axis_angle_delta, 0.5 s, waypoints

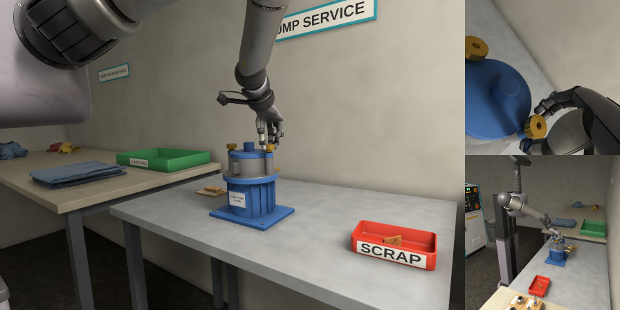R 489 -205 200, 0 0 -100, 100 9 0, 35, tips 12 15 105, 20 62 105, 6 63 105, -8 34 55. Base. Camera -114 -596 292, 75 64 -15, 64 -76 -5

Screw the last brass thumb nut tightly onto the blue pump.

position: 0.0 0.0 0.0; rotation: 0.06 0.03 -1.00 1.6; gripper: 1.1; thumb: 0.0 0.2 0.0; index: 0.0 -0.8 0.0; middle: 0.0 -0.6 0.0; ring: 0.0 0.0 -0.1
base: 0.0 0.0 0.0
